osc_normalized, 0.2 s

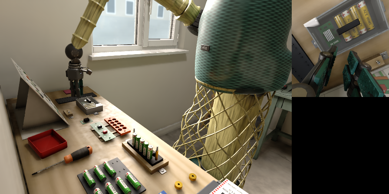R 795 -308 89, 1 -1 -100, 52 86 0, 23. Base. Camera 872 729 484, -41 -83 -38, -91 42 6

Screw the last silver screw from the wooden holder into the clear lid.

[0.021, 0.060, -0.002, -0.005, 0.000, 0.678, 0.58, 0.000, 0.000, 0.000]
